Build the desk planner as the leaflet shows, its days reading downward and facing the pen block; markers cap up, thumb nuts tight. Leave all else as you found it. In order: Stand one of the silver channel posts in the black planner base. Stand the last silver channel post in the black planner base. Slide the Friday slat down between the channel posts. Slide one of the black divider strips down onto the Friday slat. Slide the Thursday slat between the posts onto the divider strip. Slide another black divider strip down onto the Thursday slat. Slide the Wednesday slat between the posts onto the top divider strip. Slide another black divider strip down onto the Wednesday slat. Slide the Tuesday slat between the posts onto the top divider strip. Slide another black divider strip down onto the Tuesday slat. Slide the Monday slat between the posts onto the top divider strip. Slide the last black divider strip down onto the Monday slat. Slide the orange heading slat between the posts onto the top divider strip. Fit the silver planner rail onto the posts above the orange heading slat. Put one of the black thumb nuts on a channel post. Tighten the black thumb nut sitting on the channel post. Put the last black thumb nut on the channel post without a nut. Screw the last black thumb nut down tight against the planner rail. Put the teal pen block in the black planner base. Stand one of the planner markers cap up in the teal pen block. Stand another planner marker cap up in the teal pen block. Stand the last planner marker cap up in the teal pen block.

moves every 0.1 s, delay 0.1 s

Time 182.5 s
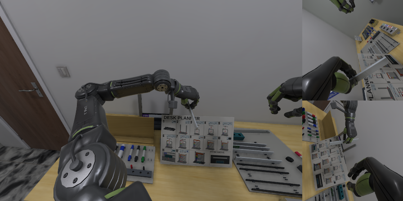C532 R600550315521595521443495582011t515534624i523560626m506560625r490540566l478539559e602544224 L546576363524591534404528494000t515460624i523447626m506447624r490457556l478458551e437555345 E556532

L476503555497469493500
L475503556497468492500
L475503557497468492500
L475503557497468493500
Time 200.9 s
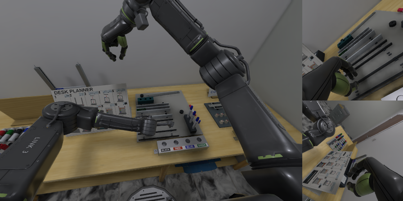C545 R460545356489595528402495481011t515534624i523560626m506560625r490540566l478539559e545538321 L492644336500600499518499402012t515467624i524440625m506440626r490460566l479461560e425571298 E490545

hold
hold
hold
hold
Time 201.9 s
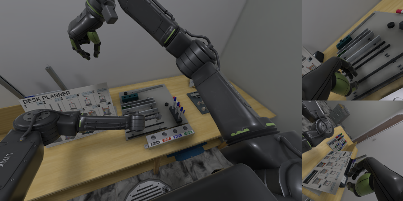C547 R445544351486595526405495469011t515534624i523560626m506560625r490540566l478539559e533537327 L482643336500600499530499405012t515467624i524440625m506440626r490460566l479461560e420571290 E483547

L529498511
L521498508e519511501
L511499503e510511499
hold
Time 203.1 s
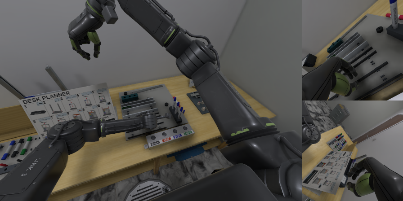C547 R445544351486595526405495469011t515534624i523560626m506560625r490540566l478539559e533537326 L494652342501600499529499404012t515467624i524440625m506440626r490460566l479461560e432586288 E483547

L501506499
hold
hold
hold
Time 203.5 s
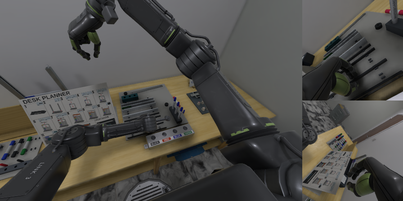C547 R445544351486595526405495469011t515534624i523560626m506560625r490540566l478539559e533538326 L494656342501600500529499404012t515467624i524440625m506440626r490460566l479461560e433590286 E483547

Lt500496500i500504500m500506499
hold
Lt500496500i500504500m500505500
Lt500496500i500504500m500504500
Lt499500500i500504500m500499500
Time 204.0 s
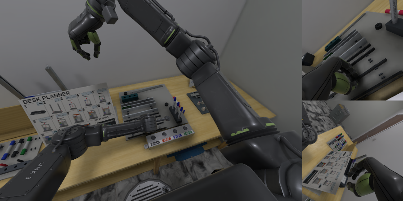C547 R445544351486595526405495469011t515534624i523560626m506560625r490540566l478539559e533538326 L494656342501600500529499404004t515463624i524444625m506445625r490460566l479461560e433590286 E483547

Lt500501500
Lt502480492i497509496m499510495r500500498l500500499
Lt506460478i495518491m499520489r500500497l500500497
Lt508451464i493526484m498526483l501500497
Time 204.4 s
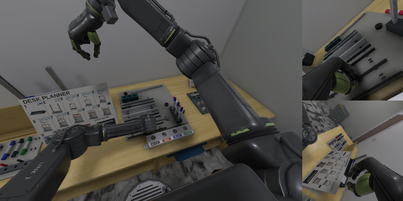C547 R445544351486595526405495469011t515534624i523560626m506560625r490540566l478539559e533538326 L494656342501600500529499404000t515461624i524446625m505446625r490460565l478461559e433590286 E483547

Lt509452465r500500497
Lt508453466r500500497l501499498
Lr500500497l501500498
Lr500500497l500500498
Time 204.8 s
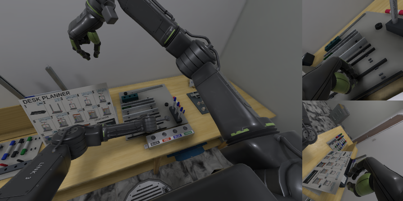C547 R445544351486595526405495469011t515534624i523560626m506560625r490540566l479539559e533538326 L494656342501600500529499404000t515459623i524446625m506446625r490460562l479460556e433590286 E483547

Lr500500497l500500498
hold
R501502500500502500500 L500496499r500499498l500499498
R503509502499505500500 L500490499
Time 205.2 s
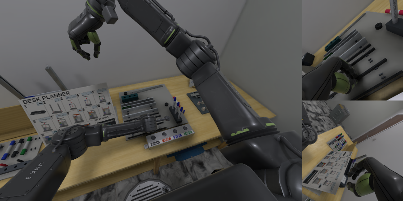C547 R445544351486595526405495469011t515534624i523560626m506560625r490540566l478539559e533538326 L494656342501600500529499404000t515459623i524446625m506446625r491460559l479460553e433590286 E483547

R505518505498509501500 L500482499
R508528509497513501500 L499473499t508454467r499499499l500499499
R511538514496518501500 L492467498500499500500
R514546517495523501500 L479464495501497501500e478482503
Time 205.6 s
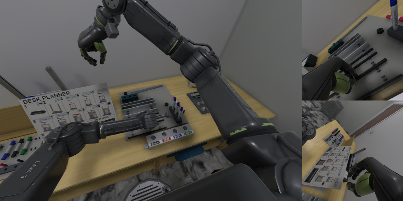C547 R448554354489596525401493485011t515534624i523560626m506560625r490540566l479539559e537543328 L494647341501600500530500404000t515459623i524447625m506446625r490459557l478459552e431587287 E483547

R515551518495525502500 L464467492502495503500m497526482r500499499e468482499
R515554519495526502500 L451473489503494503500e460485492
R515554520495526502500 L444478488504493503500e456487486
R515554520495526502500 L442479488504492504500e457487483
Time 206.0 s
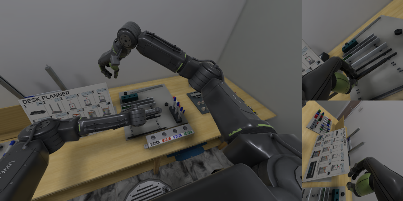C547 R455578363495598520403491523011t515534624i523560626m506560625r490540566l478539559e547556330 L477634338498600504537504407000t515459623i524447625m507446625r490458556l478458551e418580286 E483547

R515554519495526501500 L443480488504492504500e459486481
R516554520494527501500 L443480488504493504500
R516554520494527502500 L443480488503493504500
R516554520495527502500 L443480488503493504500
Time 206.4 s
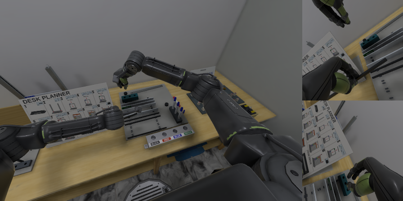C547 R462602372500599512420493560011t515534624i523560626m506560625r490540566l478539559e553567329 L451626333492599510546512412000t515459623i524447625m507446625r490458556l478458551e399574277 E483547

R516554520495526502500 L444480488504492504500e466484470
R516553520495526502500 L444480488504492504500e468482468
R515548518496524501500 L444480488504493504500e471483465
R513540515496520501500 L445480488504493504500
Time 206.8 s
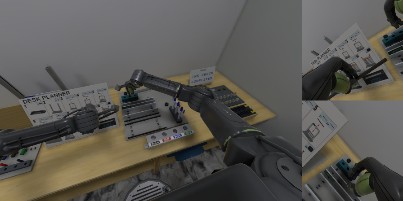C547 R469626381501600504450497587011t515534624i523560626m506560625r490540566l478539559e552579325 L426617329485598514555520419000t515459623i524447625m507446625r490458556l478458551e384567263 E483547

R510531511497516501500 L444479488504492504500
R508522508498511501500 L444480488504492504500
R505512504499506501500e494502499 L444479489504493504500e483486461
L445480489504493504500e487485463
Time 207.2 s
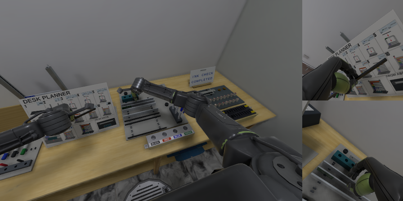C547 R473639385500600500469500595011t515534624i523560626m506560625r490540566l478539559e548585323 L401609324478596518563528427000t515459623i524447625m507446625r490458556l478458551e373562246 E483547

R501499500 L444480488504492504500
R501499499 L445480488504492504500i494525485r500499499
L445479488504493504500
L445479489504493504500
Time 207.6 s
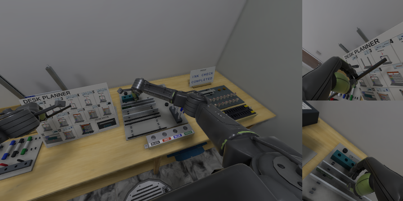C547 R473639386500600500470500595011t515534624i523560626m506560625r490540566l478539559e547584323 L376601319470593521569536437000t515459623i523446625m507447625r490457556l478458551e369557229 E483547

L445479489504492504500
L445479489504492504500
L446479489504493504500
L446479489504493505500
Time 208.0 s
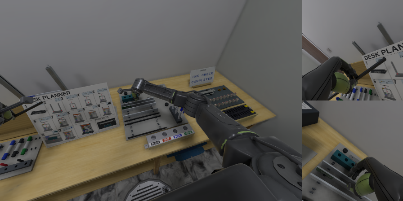C547 R473639386500600500470500595011t515534624i523560626m506560625r490540566l478539559e548584323 L351592315463590522573543447000t515459623i523446625m507447625r490457556l478458551e368555217 E483547

L446480488504493505500
L445480488504493504500t507455468m497526481
L448481489504493503500
L454482491504493503500
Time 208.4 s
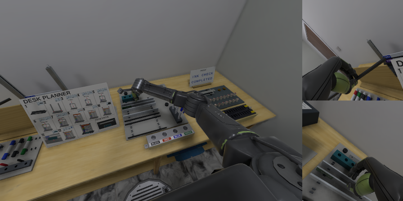C547 R473639386500600500470500595011t515534624i523560626m506560625r490540566l478539559e548585323 L326583310456587523576550458000t515459623i523446625m506447624r490457556l478458551e368554211 E483547

Re498500500 L464485492503495503500e500496503
L476489495502497503500
L486492496502498502500
L496496498501499501500
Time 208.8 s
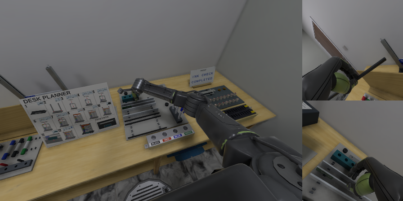C547 R474639386500600500470500595011t515534624i523560626m506560625r490540566l479539559e548584323 L311578307451584523576554465000t515459623i523446625m506447624r490457556l478458551e368552211 E483547

hold
hold
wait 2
L503499500
R501498499
